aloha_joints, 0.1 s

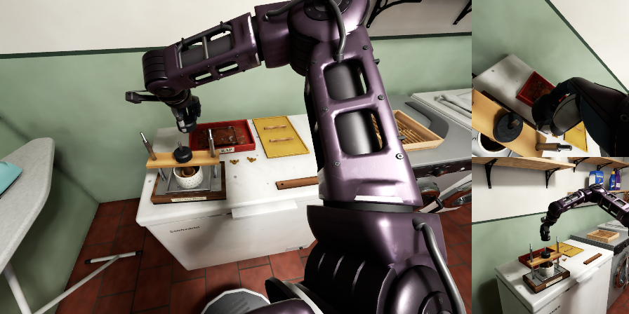R joints 127 28 -125 99 81 -72 97, 561 -129 268, 0 -1 -100, 88 -47 0, 47, tips 14 12 105, 18 71 105, 4 71 106, -11 64 102, -23 66 92. Torso joints 700. Base. Head -30 46. Camera 121 -42 571, 59 -35 -73, -50 -86 0
[2.210, 0.488, -2.190, 1.736, 1.417, -1.263, 1.690, 0.58, 0.014, 0.012, 0.105, 0.018, 0.071, 0.105, 0.004, 0.071, 0.106, -0.011, 0.064, 0.102, -0.023, 0.066, 0.092, 0.700, 0.000, 0.000, 0.000, -0.528, 0.811]

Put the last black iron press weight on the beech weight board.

[2.204, 0.435, -2.178, 1.794, 1.407, -1.255, 1.771, 0.40, 0.016, 0.049, 0.093, 0.017, 0.050, 0.102, 0.004, 0.055, 0.103, -0.011, 0.063, 0.102, -0.023, 0.066, 0.092, 0.699, 0.000, 0.000, 0.000, -0.527, 0.811]
